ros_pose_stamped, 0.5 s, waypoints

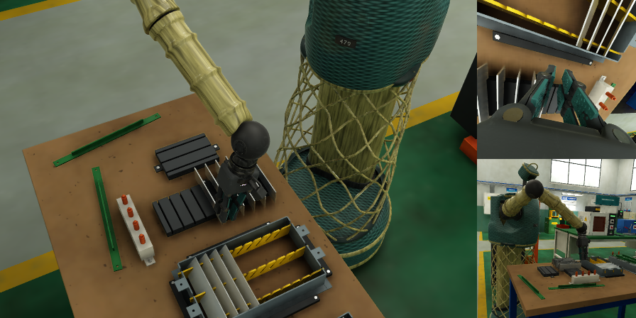R 740 -88 97, 23 -16 -96, 78 -56 28, 15. Base. Camera 1397 290 1166, -58 -30 -76, -46 89 0
pose: {position: {x: 0.7400, y: -0.0882, z: 0.0965}, orientation: {x: 0.880, y: 0.453, z: 0.069, w: 0.125}}
gripper: {position: 0.0154}
base: {forward: 0.0000, left: 0.0000, turn_left: 0.000}

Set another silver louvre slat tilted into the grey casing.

pose: {position: {x: 0.6855, y: -0.1702, z: 0.0876}, orientation: {x: 0.889, y: 0.458, z: 0.003, w: 0.007}}
gripper: {position: 0.0165}
